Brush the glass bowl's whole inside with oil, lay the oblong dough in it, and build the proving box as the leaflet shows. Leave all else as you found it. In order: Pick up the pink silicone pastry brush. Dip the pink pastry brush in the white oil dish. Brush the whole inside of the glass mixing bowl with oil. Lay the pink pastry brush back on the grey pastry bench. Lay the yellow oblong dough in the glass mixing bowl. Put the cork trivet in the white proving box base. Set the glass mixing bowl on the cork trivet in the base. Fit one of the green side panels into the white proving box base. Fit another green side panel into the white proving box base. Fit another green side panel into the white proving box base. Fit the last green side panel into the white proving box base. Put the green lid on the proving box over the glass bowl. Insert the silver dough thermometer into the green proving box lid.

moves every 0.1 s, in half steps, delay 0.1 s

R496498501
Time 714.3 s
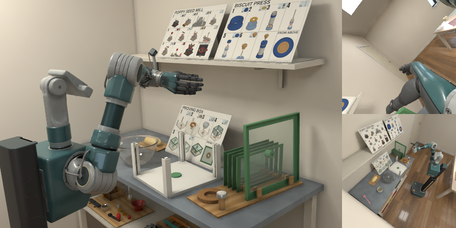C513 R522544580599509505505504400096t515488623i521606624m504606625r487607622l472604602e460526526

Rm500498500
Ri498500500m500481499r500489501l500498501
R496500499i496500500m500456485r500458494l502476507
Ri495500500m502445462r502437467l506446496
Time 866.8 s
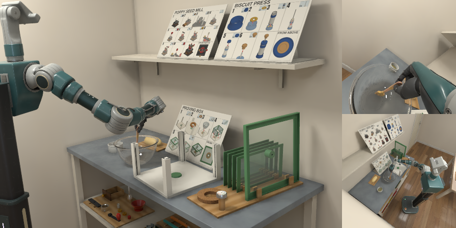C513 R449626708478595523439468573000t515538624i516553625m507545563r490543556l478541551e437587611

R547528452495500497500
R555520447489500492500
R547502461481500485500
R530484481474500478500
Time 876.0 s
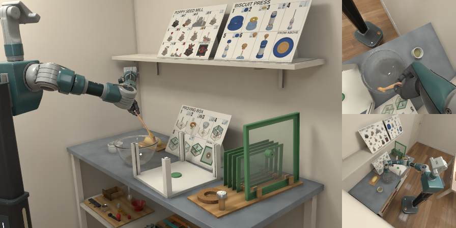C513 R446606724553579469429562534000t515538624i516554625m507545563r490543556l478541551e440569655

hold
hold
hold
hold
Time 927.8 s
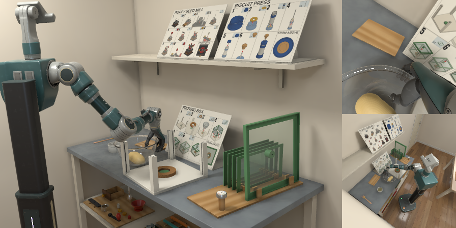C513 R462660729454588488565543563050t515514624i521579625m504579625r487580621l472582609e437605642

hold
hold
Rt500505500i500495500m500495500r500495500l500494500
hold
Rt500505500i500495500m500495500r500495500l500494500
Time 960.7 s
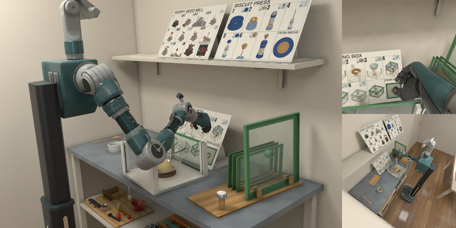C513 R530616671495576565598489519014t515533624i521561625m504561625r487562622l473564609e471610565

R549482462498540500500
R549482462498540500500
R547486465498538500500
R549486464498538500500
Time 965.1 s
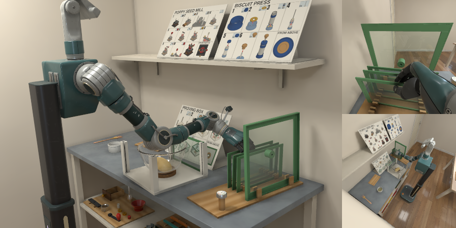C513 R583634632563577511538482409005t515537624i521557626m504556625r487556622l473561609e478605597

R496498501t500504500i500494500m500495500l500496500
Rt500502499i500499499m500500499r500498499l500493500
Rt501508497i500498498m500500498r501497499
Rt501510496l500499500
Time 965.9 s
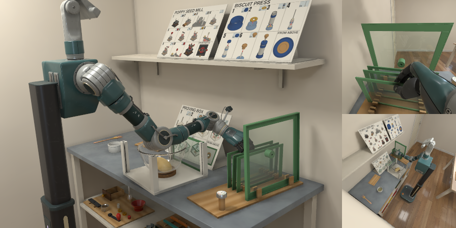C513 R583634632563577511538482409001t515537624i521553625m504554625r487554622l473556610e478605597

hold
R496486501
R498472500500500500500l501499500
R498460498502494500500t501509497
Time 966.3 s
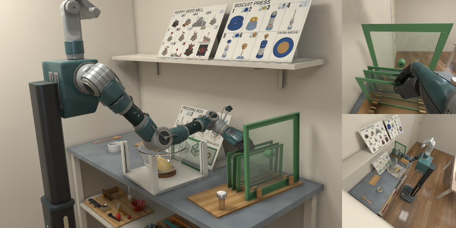C513 R583633632563577511538482409001t515537624i521553625m504553625r487553623l472556609e478605597

R496456499504486499500i500498499
R491452497504476499500
R486446502504470497500l500499500
R473446508504464499500i499496499r500498499e494512444
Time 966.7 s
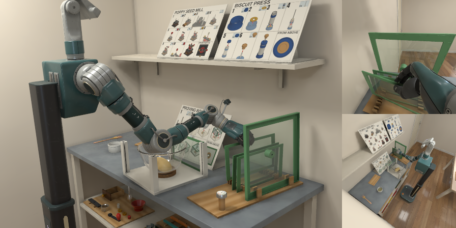C513 R583624633561577521549484414000t516538624i521554625m504553624r487551622l473555609e478606593

R462448514502462500500e493510442
R456450517500460500500
R456452519498460500500
R458450518498460500500
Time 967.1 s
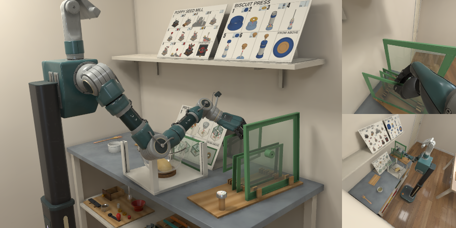C513 R575614636553577537571485431000t516538624i520554625m504553624r487551621l473555610e476609581

R458450518500460500500
R458452518500460500500
R459452520500460500500e515486453
R459450520500460500500
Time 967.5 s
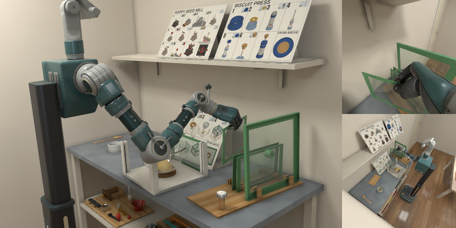C513 R567604641540577550587485454000t516538624i520554625m504553624r487551621l473555610e476609572

R456450519500458500500
R456452519500458500500
R459452520498460500500
R459452520500460500500
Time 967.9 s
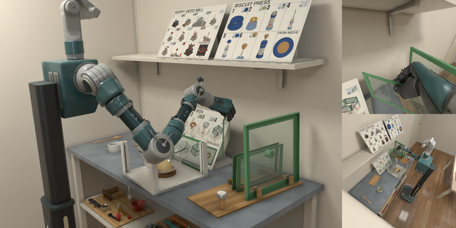C513 R558595645524577559597485481000t516538624i520554625m504553624r487551621l473555610e479605564

R459456522500460500500
R457460523500460502500
R457464525500460502500
R457468525500460502500
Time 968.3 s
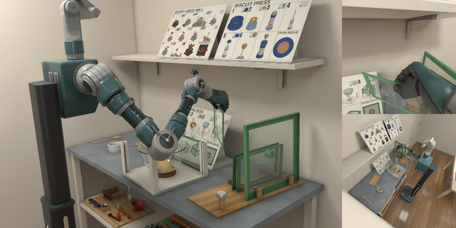C513 R549586650506578563599486509000t516538624i520554625m504553624r487550621l473555610e484600559

R457474525498460502500t499508498l499499500
R456478527498460500500
R454482527500460502500
R454486529500460502500
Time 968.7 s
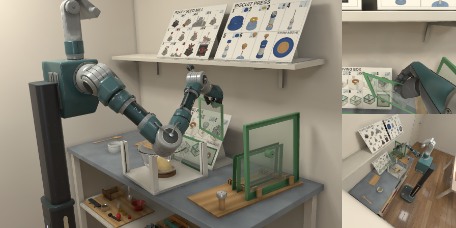C513 R540582656487579561592487537000t515538624i520554625m504553624r487551621l472554610e488595558

R454490529500460502500l500499500
R454496531500460502500
R452500531501460504500
R450504534499460504500
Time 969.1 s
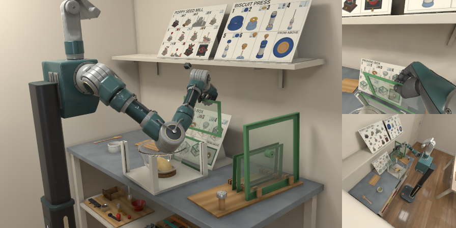C513 R530581662469578554578489561000t515538624i520554625m504553624r487551621l472553610e491593561

R450504534498460502500
R449506534500460502500
R447506534500460502500
R445504535500462502500
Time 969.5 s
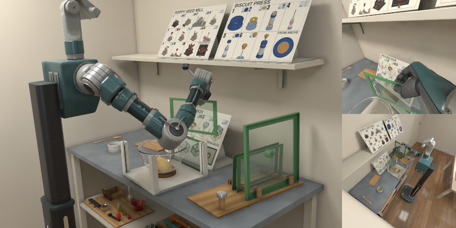C513 R520582668453577542558491581000t515538624i520554625m504553624r487551621l472553610e493592567

R442504533500462502500
R440504533500460502500
R438504534500460502500
R438504534502460502500
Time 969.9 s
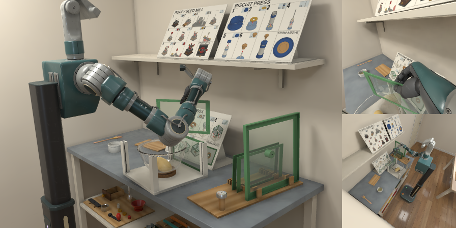C513 R508583675442576527533491594000t515538624i520554625m504553624r487551621l472553610e494592576

R436504534502460502500
R432504532502460500500
R430502533502462500500
R430502533502462500500
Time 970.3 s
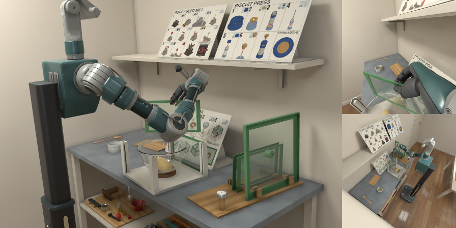C513 R495585681435576511505490599000t515538624i520554625m504553624r487551621l472553610e494591587

R428502533502460500500
R426502533502460500500
R426504533502460500500
R426502531504460499500
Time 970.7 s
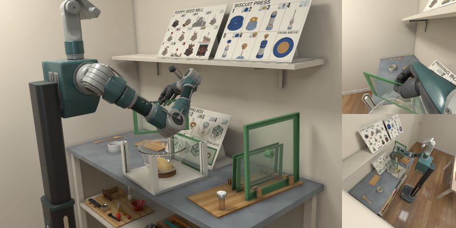C513 R481585687435575493477489597000t515538624i520554625m504553624r487551621l472553610e493590599

R428502531504462499500e489482560
R433500528502466502500e497472549
R443502525502470500500e502468540
R460506516502478500500e502476528
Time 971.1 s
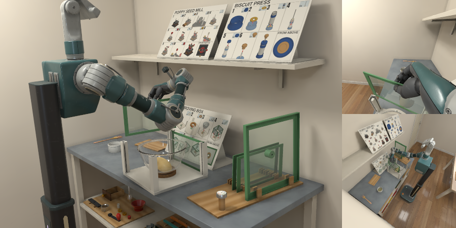C513 R467586693438575477452487587000t515538624i520554625m504553624r487551621l472553610e490587611

R473508510502488500500e501486518
R486504504500496500500e501492508
hold
R496500501500500500500
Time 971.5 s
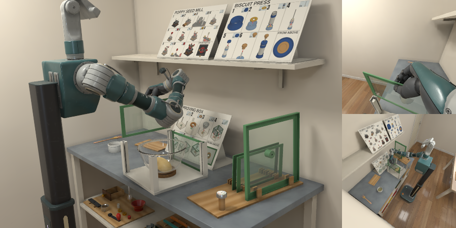C513 R463587695440576473445486582000t515538624i520554625m504553624r487551621l472553610e491583615

hold
hold
R496502503500498500500
R498506502500494500500e505488507
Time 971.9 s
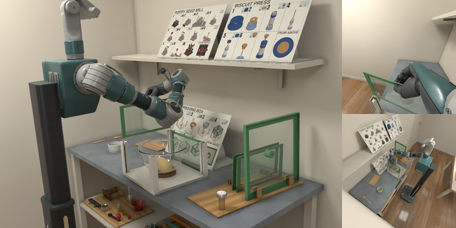C513 R463588695440575473445486582000t515538624i520554625m504553624r487551621l472553610e491583615

R498508502498494500500e509482507
R498508502498494500500e507484505
Re503490506
R496502501
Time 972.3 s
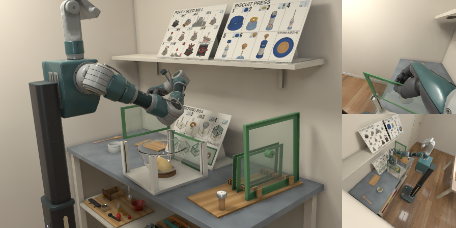C513 R463589695441575470441486580000t515538624i520554625m504553624r487551621l472553610e492581616

hold
hold
R496504501
R496510503500498500500
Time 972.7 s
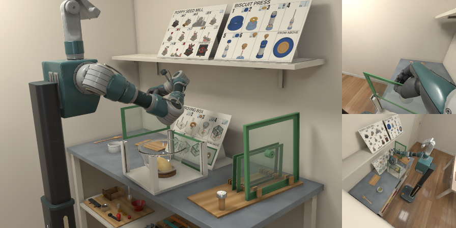C513 R463590695441575470441486580000t515538624i520554625m504553624r487551621l472553610e492581616

R496514503
R496514501t500508497i500497499m500498499l500499500
R496516499
R497516496
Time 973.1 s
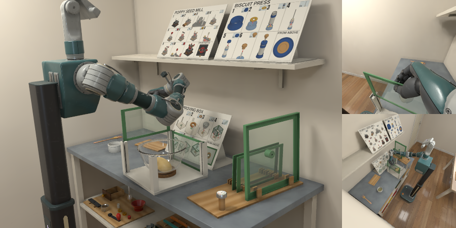C513 R463593696441575469440486579000t515538624i521554625m504553624r487551621l472552610e491581616

R498516498
R498514498
hold
hold
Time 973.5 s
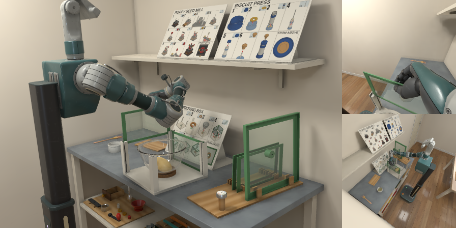C513 R463596695441575469440486579000t515538624i521554625m504553624r487551621l472552610e491583616

hold
R496514501
R498530500
R498544500
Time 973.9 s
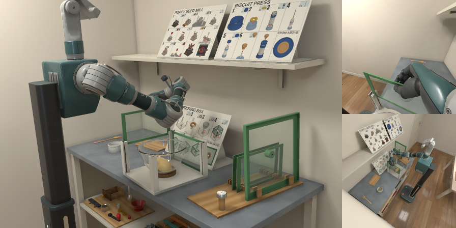C513 R463598695441575469440486579000t515538624i521554625m504553624r487551621l472552610e490583615

R498548502500498500500
R496558503
R496564501
R496570501
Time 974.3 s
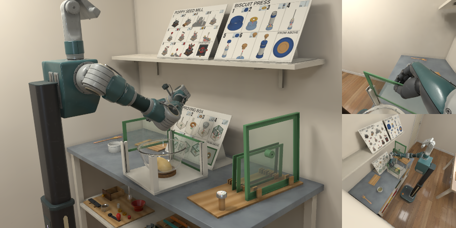C513 R463609695441575468440486579000t515538624i521554625m504553624r487551621l472552610e488587616

R498568500
R498568500
R498562500
R496552501
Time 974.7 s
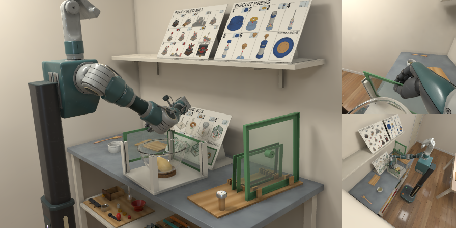C513 R463624695441575468440486578000t515539624i521555626m504553624r487550621l472552610e484590616

R498538500
R498526500
R498520500e499496506
hold
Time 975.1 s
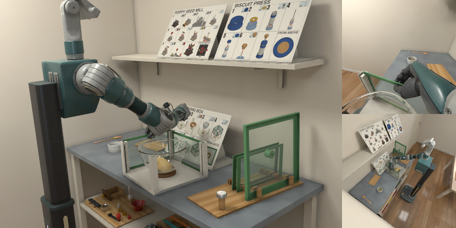C513 R463632695441575468440486578000t515539624i521555626m504553624r487550621l472552610e482592617

R498502500
hold
hold
Rt499504499i500498500
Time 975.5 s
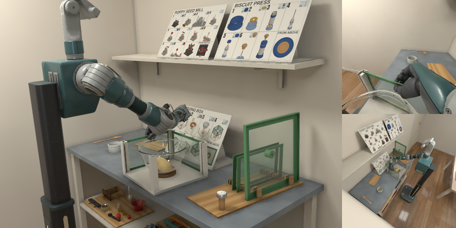C513 R463633695442575468440486579000t515539624i521555626m504553624r487550621l472552610e482592617

Rt500499500i500499500m500499500r500499500
Ri500501500m500501500r500501500l500501500
Rt500499500i500502500m500502500r500502500l500502500
R496500501t500499500i500503500m500503500r500503500l500503500
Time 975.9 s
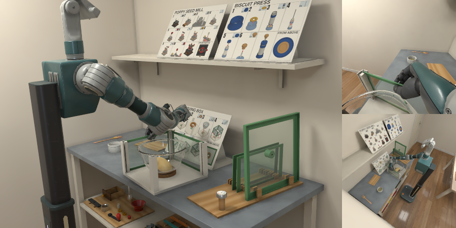C513 R463633695442575468440486579003t515537624i521555626m504553624r487551621l472552609e482592617

Rt500498500i500503500m500504500r500504500l500504500
Rt500496500i500505500m500506501r500508500l500507500
Rr500508500
Rr500506500l500506500
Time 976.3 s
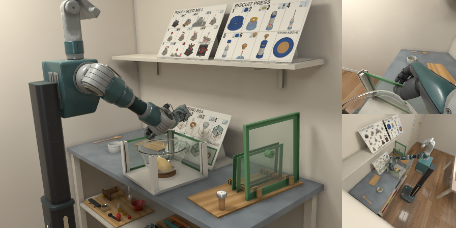C513 R463633695442575468440486579011t515534624i521560626m503559625r487557621l473558609e482592617

Rm500502500l500504500
hold
hold
hold
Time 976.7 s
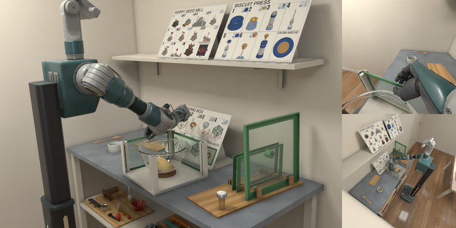C513 R463633695442575468440486579014t515533624i521562626m503561625r487562621l473563609e482592617

R498482500
R500466498500502500500
R509448495498508500500
R521444489496514501500
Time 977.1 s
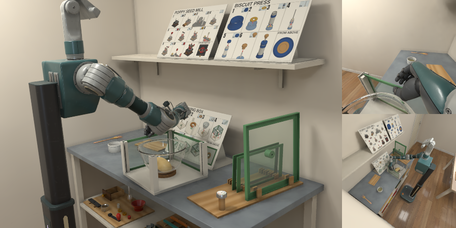C513 R463628695441575469440486579014t515533624i521562626m503562625r487562621l473563609e483591616

R538454484496526499500
R552472480494534499500
R559480477492538499500
R559482477492538499500
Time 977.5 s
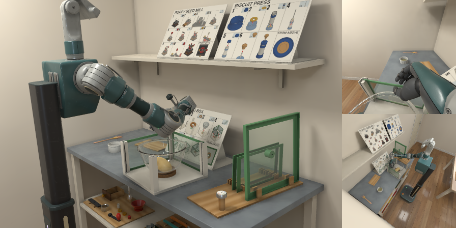C513 R472620692437574478457490590014t515533624i521562626m503562625r487562621l473563609e488592607

R557482477491540497500e525496438
R555482478493540497500e523494438
R555484476494538499500
R557484475492538499500
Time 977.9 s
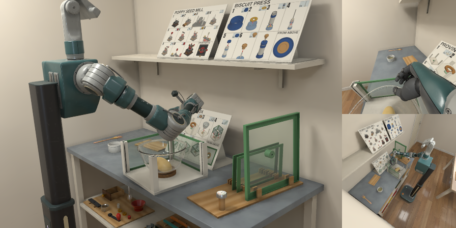C513 R485616688434574493484495599014t515533624i521562626m503562625r487562621l473563609e493591594

R557482477492538499500
R555482478491538497500
R555482478493538497500
R555482478493538497500
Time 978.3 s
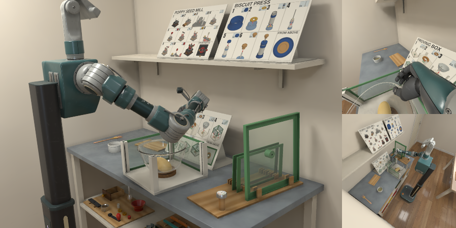C513 R497613683434575507511501599014t515533624i521562626m503562625r487562621l473563609e496590583

R555482478492538499500
R553482478492540499500
R553484476491540497500
R551486476491538497500
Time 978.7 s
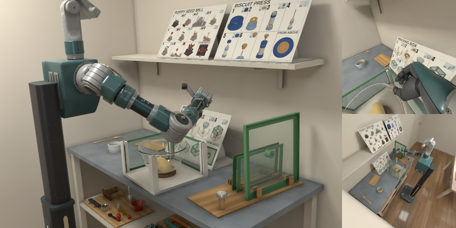C513 R510609679439577521539506592014t515533624i521562626m503562625r487562621l473563609e498587574

R551488476491538497500
R549488476491538497500
R549488476490538498500
R549488476489538496500
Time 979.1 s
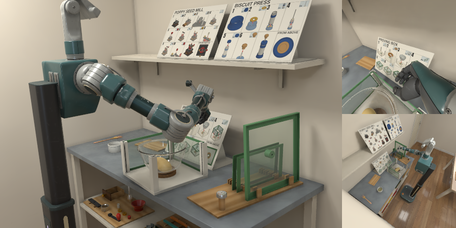C513 R521607674448579531562510578014t515533624i521562626m503562625r487562621l473563609e499584567

R547492477489538496500
R545492477489538496500
R545494475490538498500e508482487
R545494475490536498500
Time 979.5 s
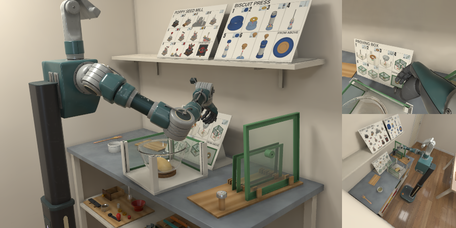C513 R532605669459583538581514557014t515533624i521562626m503562625r487562621l473563609e500581563

R545496475489536496500
R543496475487538496500
R541498476487538496500
R541498476487538496500
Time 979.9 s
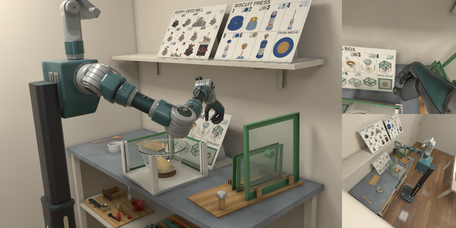C513 R543605664472587540594516532014t515533624i521562626m503562625r487562621l473563609e501578561

R541500476489538496500
R541500474489538496500
R538502472489536496500
R538502472489536494500
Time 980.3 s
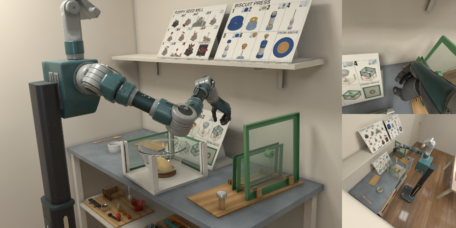C513 R552605658485591539599514504014t515533624i521562626m503562625r487562621l473563609e502577563

R536504472489538494500
R536506470489538494500
R536506470491538493500
R538506468491538491500
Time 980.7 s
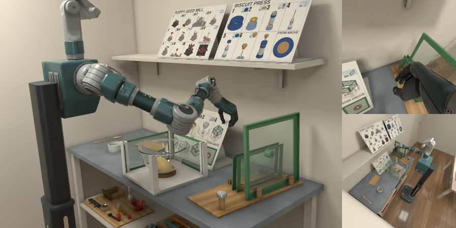C513 R561607652499594535597510477014t515533624i521562626m503562625r487562621l473563609e503577566

R535508466491538491500
R533510467493538491500e505496518
R533510465493538491500
R533510465492538489500
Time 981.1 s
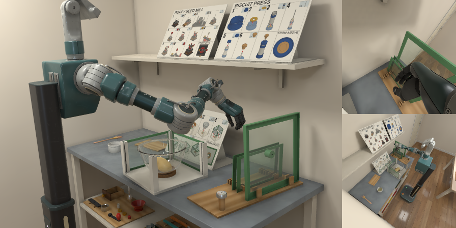C513 R570609645513595528587502451014t515533624i521562626m503562625r487562621l473563609e503577570

R533512465492536489500
R531514465492536489500
R533512465492538489500
R533512465492538489500
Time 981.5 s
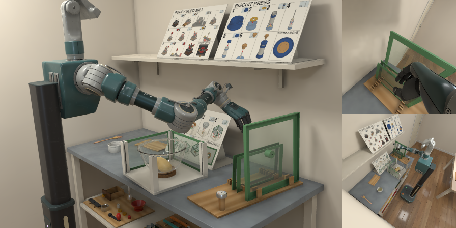C513 R578612636526595517571493430014t515533624i521562626m503562625r487562621l473563609e504578574

R533512465492538489500
R531516465492536489500
R524530472495530491500
R517544479497520492500
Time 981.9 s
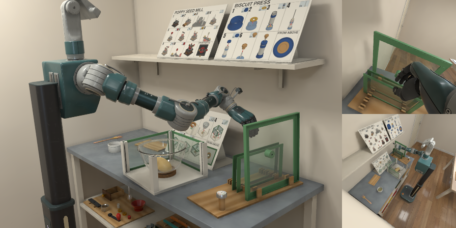C513 R586615628536593504550484415014t515533624i521562626m503562625r487562621l473563609e504578582

R506546489497510496500
R499536496
R496518501
hold
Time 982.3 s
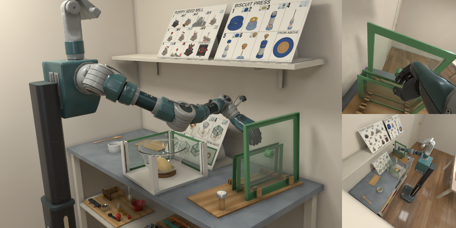C513 R588624626538592500543482412014t515533624i521562626m503562625r487562621l473563609e502580587

hold
R494508499498500498500
R493518497495500497500e499500506
R493528497495500497500
